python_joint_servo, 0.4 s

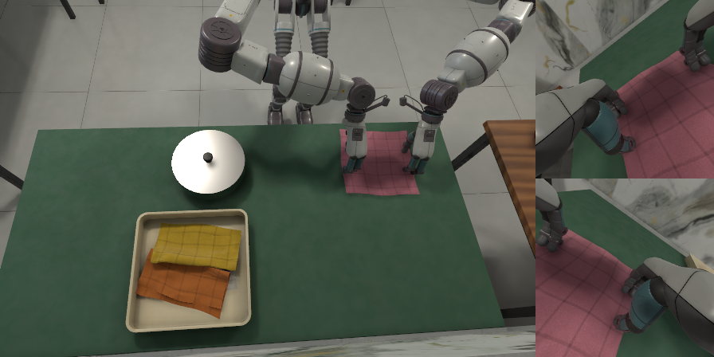R joints 132 26 -103 106 58 -77 92, 760 44 822, -5 1 -100, 100 -9 -5, 54, tips 21 21 153, 30 95 155, 6 95 154. L joints -34 124 59 111 64 -52 63, 772 254 822, -5 0 -100, -100 7 5, 54, tips 21 -21 153, 30 -95 154, 5 -95 154. Torso joints 288. Base. Camera 1303 -343 1850, -42 8 -90, 7 100 5
right.servo_j([2.304, 0.452, -1.799, 1.856, 1.007, -1.346, 1.608])
right.gripper.move(0.054)
right.move_thumb(0.021, 0.021, 0.153)
right.move_index(0.030, 0.095, 0.155)
right.move_middle(0.006, 0.095, 0.154)
left.servo_j([-0.596, 2.163, 1.021, 1.943, 1.112, -0.911, 1.096])
left.gripper.move(0.054)
left.move_thumb(0.021, -0.021, 0.153)
left.move_index(0.030, -0.095, 0.154)
left.move_middle(0.005, -0.095, 0.154)
torso.move(0.288)
base.move(0.000, 0.000, 0.000)

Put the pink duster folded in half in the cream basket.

right.servo_j([2.300, 0.451, -1.800, 1.853, 1.009, -1.345, 1.606])
right.gripper.move(0.051)
right.move_thumb(0.021, 0.024, 0.153)
right.move_index(0.030, 0.093, 0.155)
right.move_middle(0.006, 0.095, 0.155)
left.servo_j([-0.599, 2.167, 1.018, 1.937, 1.120, -0.910, 1.092])
left.gripper.move(0.051)
left.move_thumb(0.021, -0.023, 0.153)
left.move_index(0.030, -0.093, 0.155)
left.move_middle(0.005, -0.094, 0.154)
